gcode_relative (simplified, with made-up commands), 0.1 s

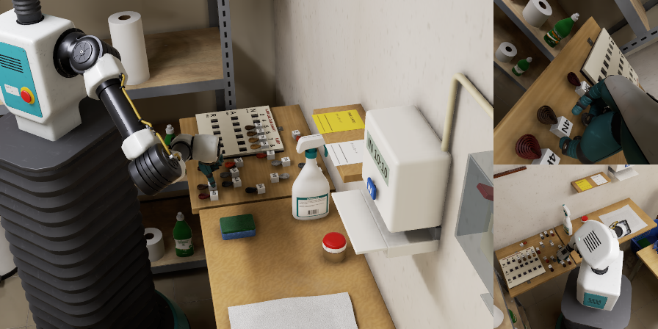R 259 -315 861, 16 -9 -98, 70 71 5, 21, tips 15 22 124, 15 72 126, 6 44 74, -10 40 66, -21 39 59. Base. Camera -1058 -1338 2092, 67 46 -58, 53 -85 -5

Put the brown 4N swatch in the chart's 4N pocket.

G91 G1 X0.4 Y0.0 Z-3.1 A0.0 B0.0 C0.0 S14.1
M100 (index) 0.0 -1.8 0.0
